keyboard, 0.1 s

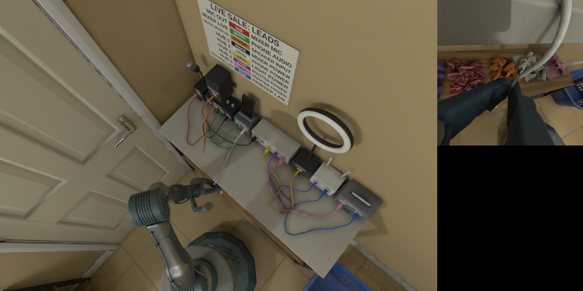R -185 1310 290, 71 67 23, 32 -1 -95, 2. Base. Camera 2046, -13 92 37, 99 14 0

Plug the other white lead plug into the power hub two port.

> d1 x2
